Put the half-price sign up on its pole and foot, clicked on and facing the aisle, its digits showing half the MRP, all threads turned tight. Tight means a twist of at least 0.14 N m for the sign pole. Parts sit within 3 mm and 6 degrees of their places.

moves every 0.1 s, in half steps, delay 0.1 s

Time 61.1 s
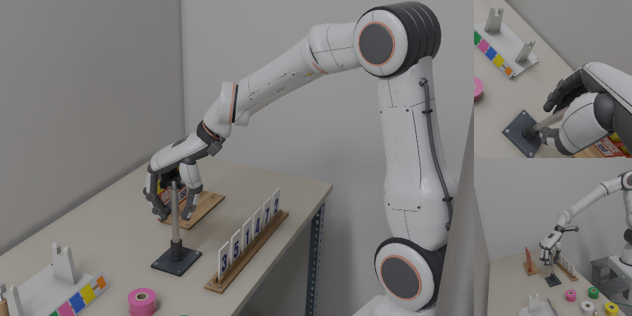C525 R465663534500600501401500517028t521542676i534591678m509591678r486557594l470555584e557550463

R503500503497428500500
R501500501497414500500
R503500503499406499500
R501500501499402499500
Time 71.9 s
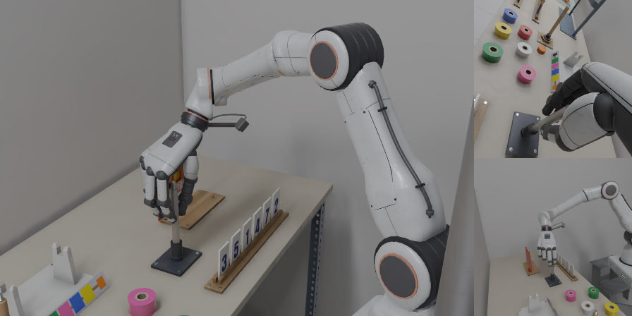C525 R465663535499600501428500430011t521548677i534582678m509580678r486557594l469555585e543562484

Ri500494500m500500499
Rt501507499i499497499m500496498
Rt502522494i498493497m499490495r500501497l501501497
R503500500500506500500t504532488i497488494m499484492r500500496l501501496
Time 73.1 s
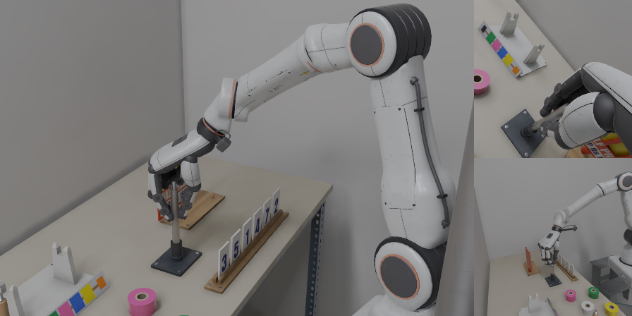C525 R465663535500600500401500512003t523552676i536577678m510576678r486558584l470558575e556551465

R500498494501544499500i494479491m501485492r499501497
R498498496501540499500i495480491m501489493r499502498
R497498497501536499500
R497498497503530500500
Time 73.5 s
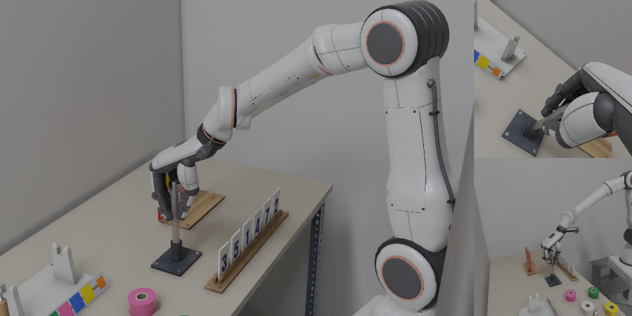C525 R466663534500600500410500544000t521555676i534579678m506567674r486559580l469559573e560549459

R497498500503528500500i494479492r500501499
R496496502503528500500i494481492m503491495
R496496502503528500500
R496496502503528500500t506536483i494480491m501489494
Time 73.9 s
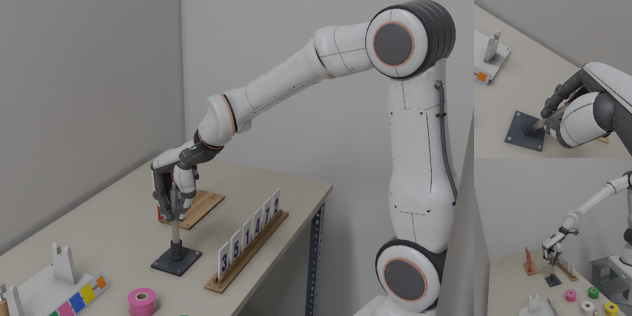C525 R466663533500600500422501563000t520557675i535576678m506566673r486561579l469559572e561548456

R490496499501528499500t502536483i492476490m498488494
R492498501503532497500
R495498503504534498500
R492498501504536498500
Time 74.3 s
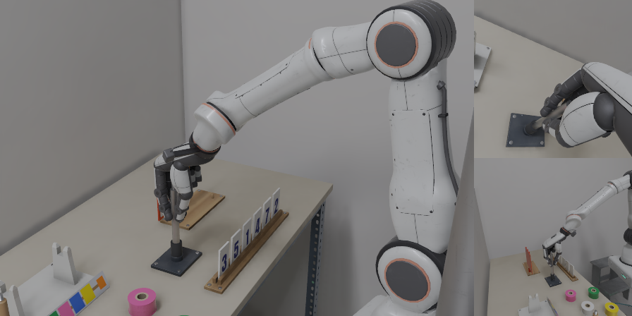C525 R466663534500600499439501579000t523557675i537578679m508565674r486561579l469559572e560548455

R490498499503536497500
R490498499503536497500
R492498501504542498500
R492498501504562498500
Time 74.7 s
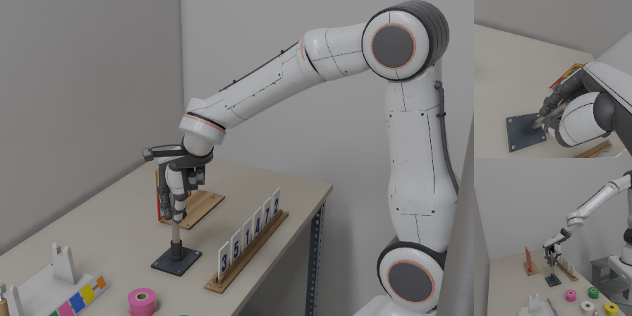C525 R466663533499600499463501593000t524557675i538578679m509565674r486561579l469559572e558549455

R490498502503584497500
R490498502503596497500
R492498503501600499500
R492498503500600500500
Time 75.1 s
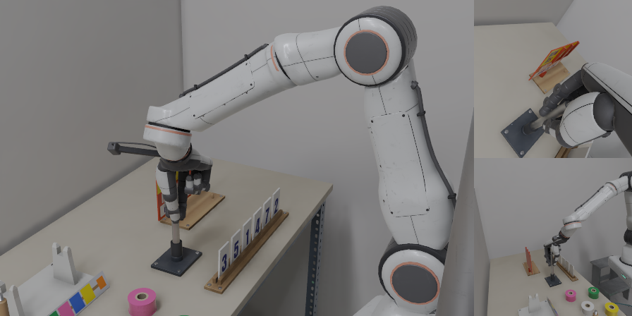C525 R465663533499600500518500598000t520557675i538578679m510568675r486561579l469559572e546552458

R493498505499604499500
R493498505499606499500
R493498505500608500500
R493498505500606500500
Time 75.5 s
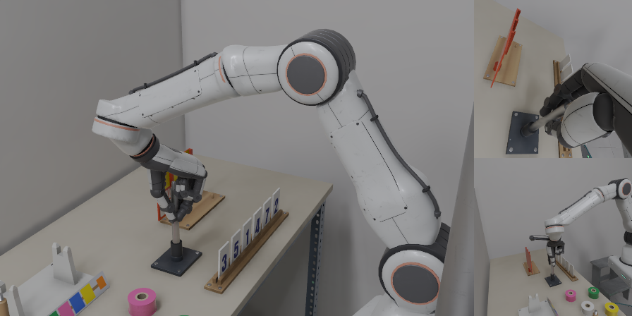C525 R465663534500600501582499557000t515556675i537578679m511570676r486561579l469559572e527563467

R495498506499606501500
R496498507499610501500
R496498507500608503500
R496498510500604503500t513538483i493477490m495480489
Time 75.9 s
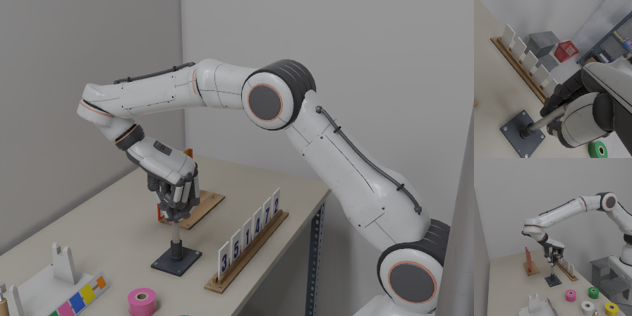C525 R465663533501600501598499480000t512558674i536577678m512572677r486561579l469559572e516579480

R499498510499594504500m495479489
R501498511499588504500i492478491
R502496510499584504500
R503496508499582504500
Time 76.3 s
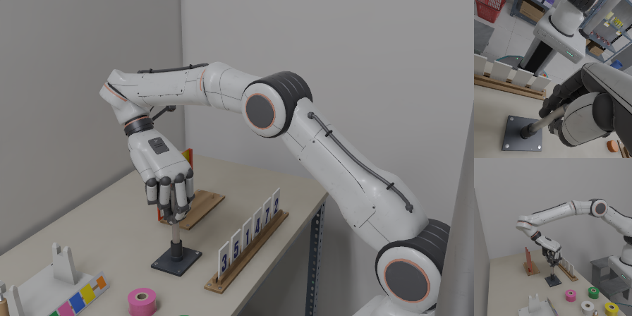C525 R464663534502600501560500420000t510561673i537574678m508575678r486561579l469559572e517585491

R502496507499570504500t517535484
R502494507499538504500
Rm498476487
Ri493480491
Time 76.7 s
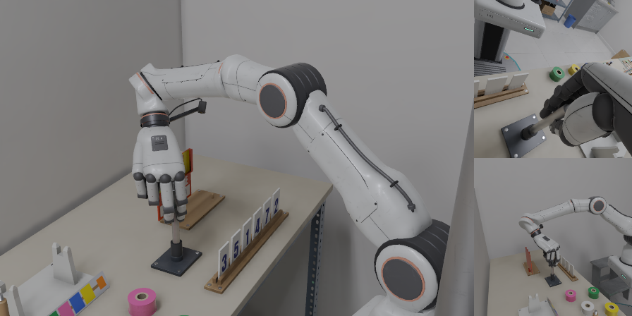C525 R464663534503600500518499402000t508562673i536574678m508576679r486561579l469559572e523582494

hold
R505496507502502504500t511521492i495488495m497485493
Rt502504499i499498499m499497499
R505498507t500499500i500501500m499500500
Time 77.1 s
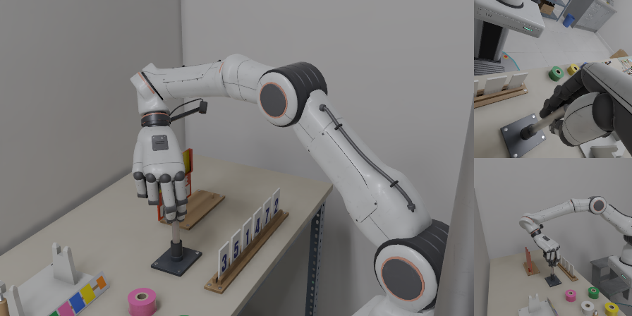C525 R464663534502600500518500402000t509562673i536574678m511575679r486561579l469559572e524581494

Rt501499500i500501500m500501500
R504498504500496503500i499499500m499499499
R503498503500480503500t501500500i499499499m500500499
R503496503500464500500t503495500i500506499m500506498r500499501l500499501
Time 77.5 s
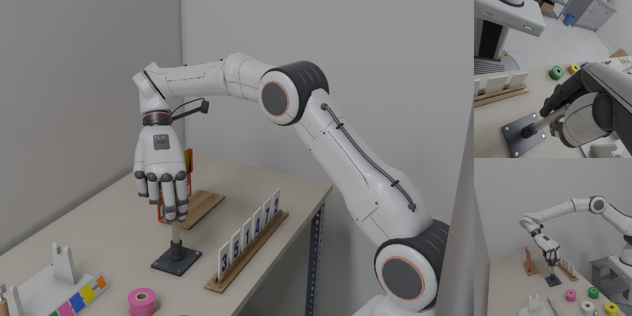C525 R464663535501600500518500402000t507559673i537578679m510578680r486561579l469559572e524581494

R503494500500450500500t509485502i498512499m499513498r500500505l501498505
R503494500500440500500t514478503i499517499m499517498r500498505l500498504
R501494499500436497500t512484502i498509499m499510499r500498509l501498508
R500494497500436497500t505496501i499502500m500501500
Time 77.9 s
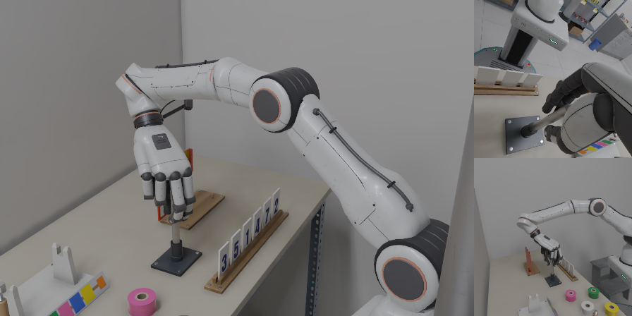C525 R465662535499600500552500414025t517545675i535590678m509591677r486559584l469557576e519584492

R500492497500438497500t500503501i499498501m500497501r500499506l501499505
R503488497500436497500r500500503
R503484497500436497500r500500503l501500502
R503478497500436497500i500499500r500500502
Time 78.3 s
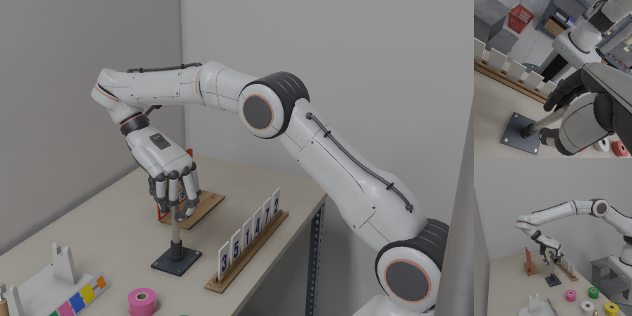C525 R464661535500600499586499448030t521541677i534592678m509592678r486557592l470555583e515584487

R501470499501436499500
R501460499501436499500
R503450497503436497500
R503442497501436499500
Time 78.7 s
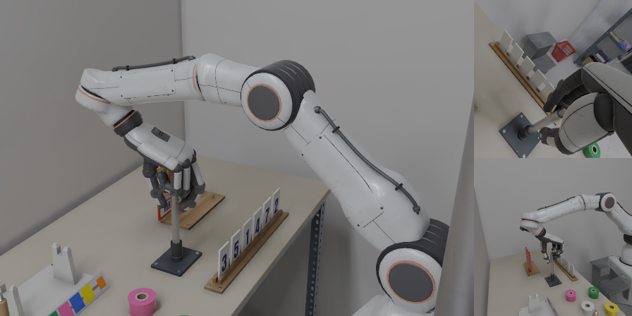C525 R464655535501600500600499495029t521541677i534591678m509592678r486557594l470555584e517576478

R503440500501438499500
R503444500501438499500
R501450499501436499500
R503460500501438499500
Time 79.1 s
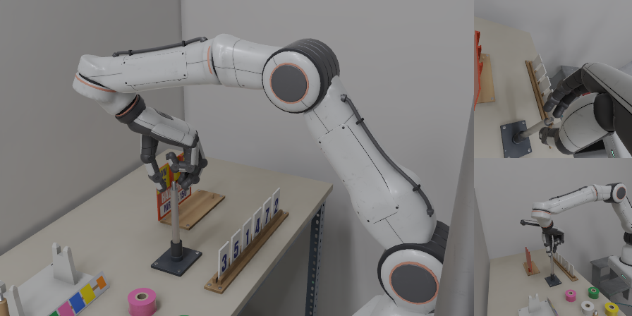C525 R464643535502600501590497543029t521541677i534591678m509592678r486557594l470555584e526565468

R501468501503438500500
R503476503501438501500
R503484503501438501500
R503490505501438501500
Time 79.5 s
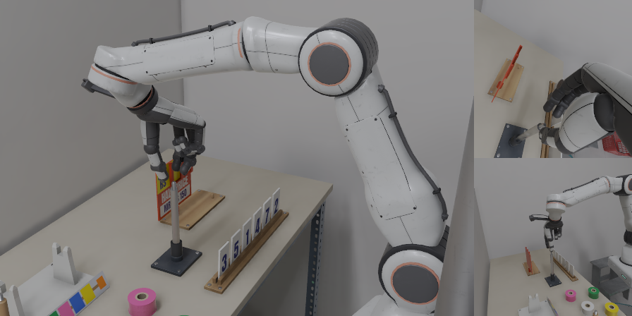C525 R464636535503600502560496580029t521541677i534591678m509591678r486557594l470555584e539555460

R502496510501436501500
R502498518503440503500
R500500530503438503500
R500500543500438503500
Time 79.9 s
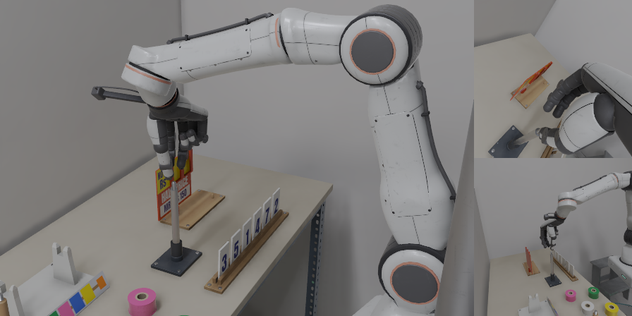C525 R464635538502600504516496599029t521541677i534591678m509591678r486557594l470555584e552550455

R499502558500438503500
R497504567502440504500
R497504564502450504500
R498502562502460504500
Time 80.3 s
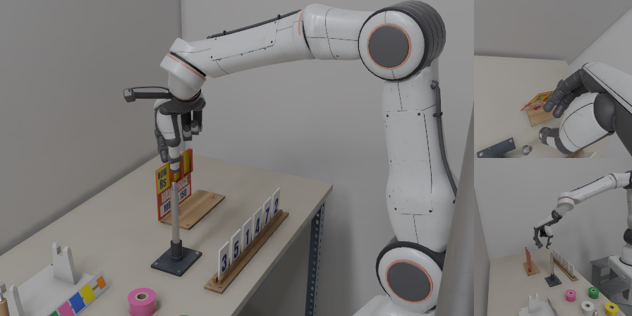C525 R463637549500600504468496595029t521541677i534591678m509591678r486557594l470555584e558549456

R498502562500462506500
R497502564500464506500
R498502565502466504500
R497504564502466504500
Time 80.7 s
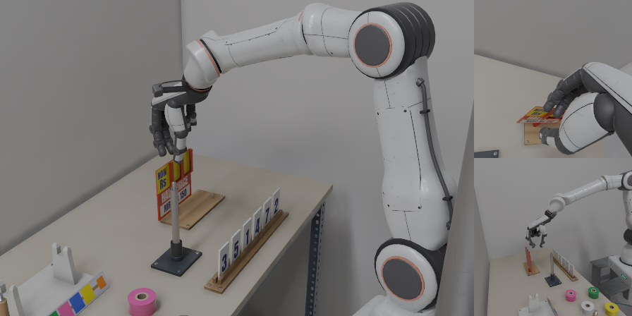C525 R461638563498600504440496580029t521541677i534591678m509591678r486557594l470555584e555551464

R497504567502464504500
R496506568500464503500
R496506568502464504500
R497514551500472506500
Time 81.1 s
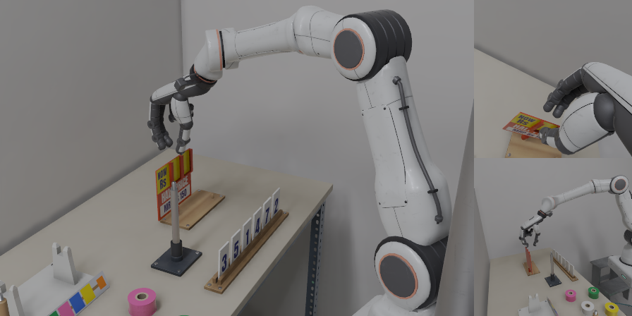C525 R460639577497600504421495561029t521541677i534591678m509591678r486557594l470555584e550556476

R499524531499482504500
R501520514500492503500
hold
R501498499
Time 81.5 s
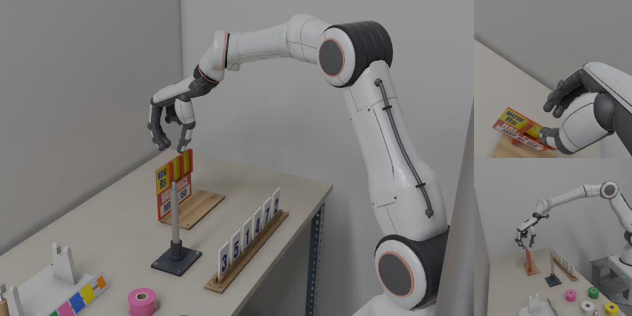C525 R459643585495600503412494547029t521541677i534591678m509591678r486557594l470555584e548561486

hold
R500498500500500500500
hold
R501504499t500503499i500499500
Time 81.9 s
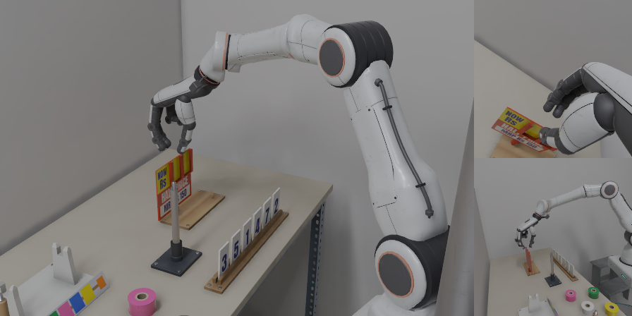C525 R459643585495600503412494548029t521541677i534591678m509591678r486557594l470555584e548561486

R504520498t501507498i499497499m500498499r500500499l500500499
R504532498499502501500t500502500i500499500m500499500r500499500l500500501
R503538500t500505499i500497499m500497499r500500499l500500499
R501538499t501509498i499495499m500495499r500500496l501501497
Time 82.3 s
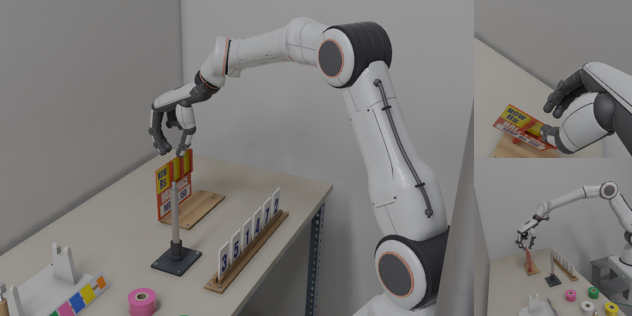C525 R459647585495600503413494548022t522546676i533589678m509590677r486557593l470555584e547562486

R501534499t500498500i500501500m500499500r500500501l501500500
R501522499i500502501r500500502l500500502
Rm500502501
Ri500501500
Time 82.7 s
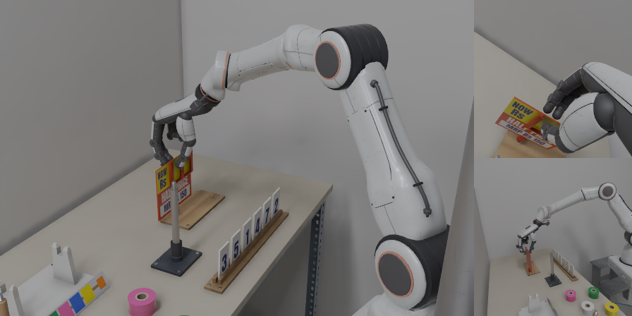C525 R459655586494600503413494548021t521546676i533588678m509588677r486557593l470555584e546563488

hold
Rt500504500i500495500m500496500
Ri500496500m500495500
Ri500495500m500495500
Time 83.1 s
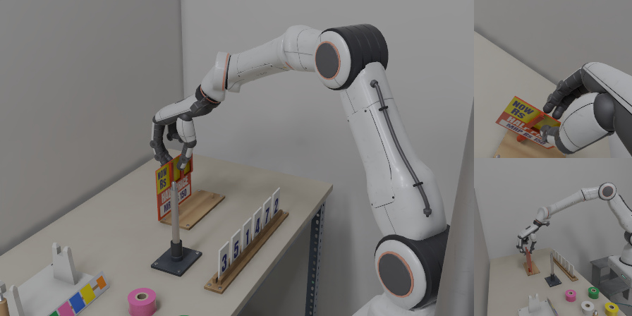C525 R459655586494600503413494548019t521546676i533586678m509587678r486557594l470556585e546563488

Rt500503500i500495500m500495500
Ri500495500m500495500
Rt500503500i500495500m500495500
Rt500503500i500495500m500495500
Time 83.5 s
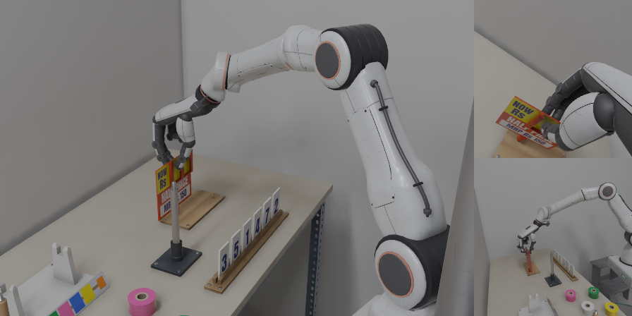C525 R459655586494600503413494548009t521550676i533580678m509580678r486557594l470556585e546563488

Rt500503500i500495500m500495500
Rt500503501i500495500m500496500
Rt500504501m500499500
Rt501508497i499496498m500496498r500500499l501500499
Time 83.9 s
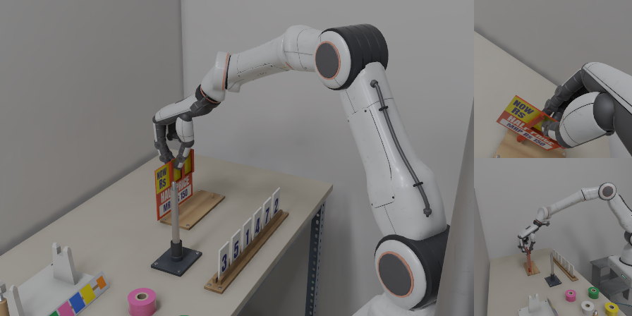C525 R459655586494600503413494548001t522553677i534575679m509575678r486557594l470556585e546563488

R501500499t502519492i498491496m499491495r500500496l501500496
Rt503528487i496486493m498486492
Rr500500496l501501496
R501492499t503528489i496486494m499486493r500500496l501501496
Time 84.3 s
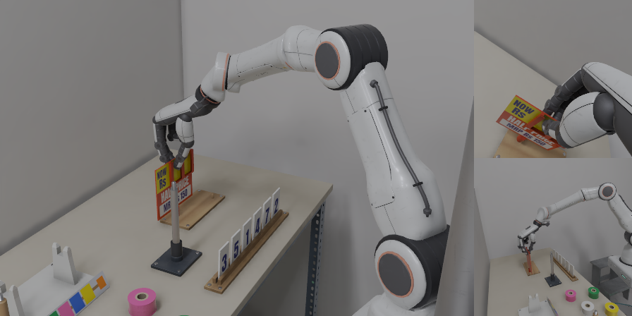C525 R459655586494600503413494548000t521555675i533574677m508574677r486557590l470556581e546563488

R501478499r500500496
R501466499r500501496l500501497
R501462499r499501496l500501497
R501468499
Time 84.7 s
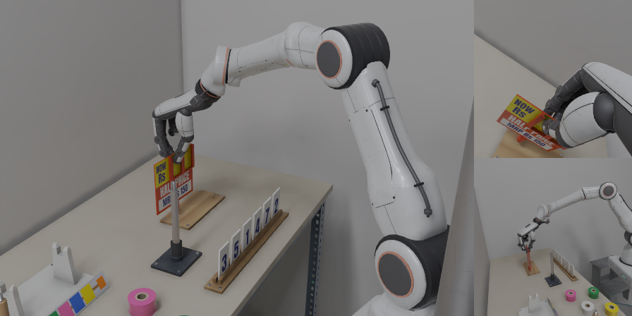C525 R459651586494600503413493548000t521555676i532574678m508573677r486558585l470557576e547563487

R501482499r499501496l500501497
hold
hold
R503480484r500502499l500501499
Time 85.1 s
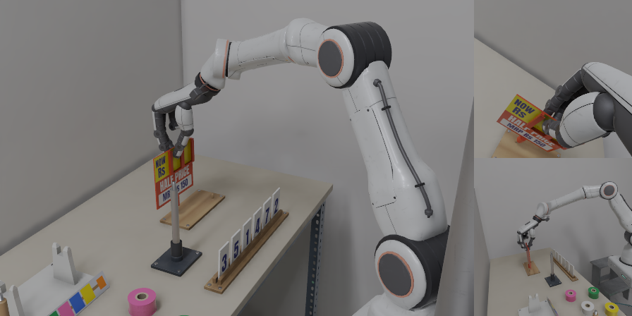C525 R459648585494600503413494548000t521555676i532574678m508573677r486558581l469559573e547562486

R505456470500498500500
R507432456
R508422449500498500500r500502499
R506416442500496500500
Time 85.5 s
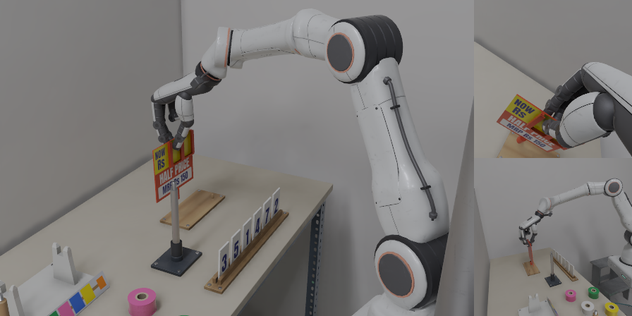C525 R460638578494600503412493548000t521555676i532574678m508573677r486560580l469560572e550558481

R506412442
R506416442
R509418441499496499500
R509420439
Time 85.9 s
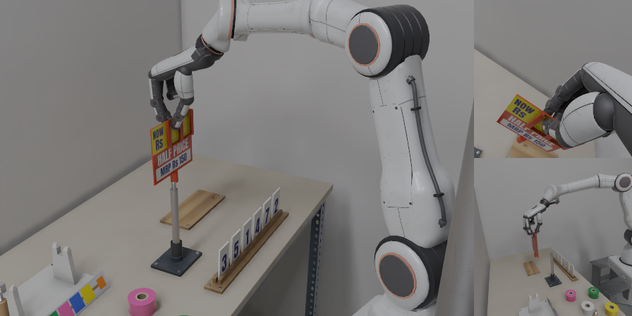C525 R461619566493600504412492546000t521555676i532574678m508573677r486561579l469560572e556552469

R509420433499496501500
R508428427
R509438420499496499500
R510460413499496499500
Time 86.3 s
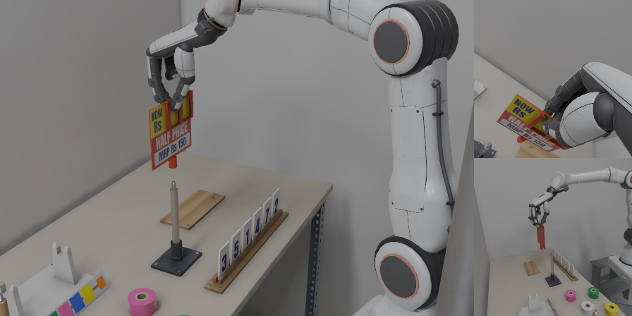C525 R463603551492600504411492544000t521555676i532574678m508573677r486561579l469560572e562549459

R510484413
R509510436499498499500
R505524470
R502520491497498500500
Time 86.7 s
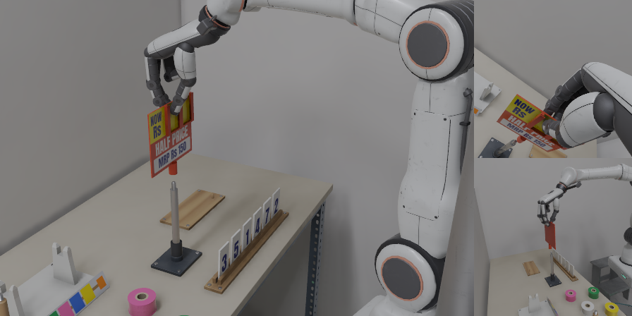C525 R465602535493600504410492542000t521555676i532574678m508573677r486561579l469560572e570547448

hold
hold
hold
R501502501499500499500
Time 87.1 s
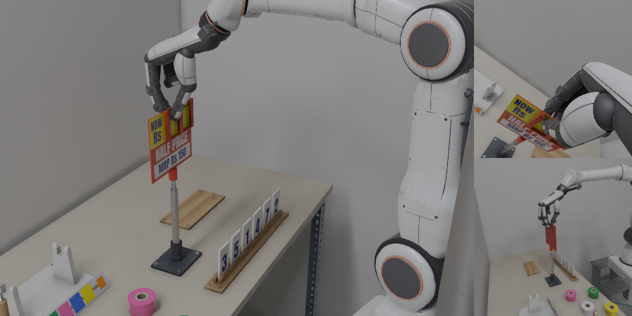C525 R465604535493600503410492542000t521555676i532574678m508573677r486561579l469560572e571547447

R503506503499502499500
R503510503
R503510500t502528488
R501512499
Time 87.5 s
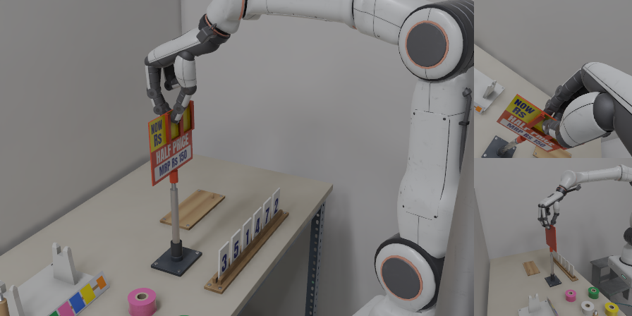C525 R465606535493600503410493543000t521555676i532574678m508573677r486561579l469560572e570547448

R501512499
R501508499
hold
hold
